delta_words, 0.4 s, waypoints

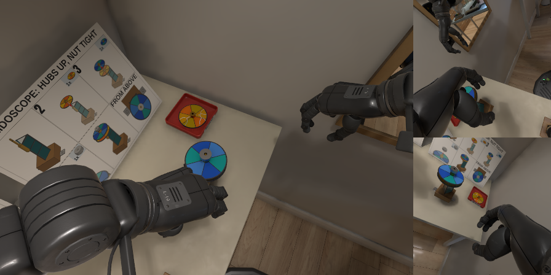R 233 449 266, 0 100 0, -83 0 56, 33, tips 15 23 124, 23 71 126, 6 70 125, -10 40 66, -22 39 60. L -26 427 85, 0 100 1, -89 0 -46, 60, tips 15 -9 124, 24 -84 125, 7 -84 125, -9 -40 66, -22 -39 60. Base. Camera 691, -1 87 49, 100 1 0

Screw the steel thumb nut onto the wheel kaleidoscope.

done
